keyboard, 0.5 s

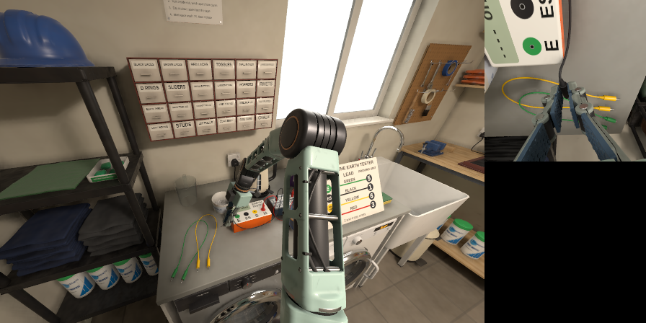R -66 604 528, -34 94 -8, 49 10 -87, 11. Base. Camera 1605, 0 49 87, 100 0 0

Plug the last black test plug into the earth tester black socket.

> d29 r40 w19 i13 q6 l15 x11
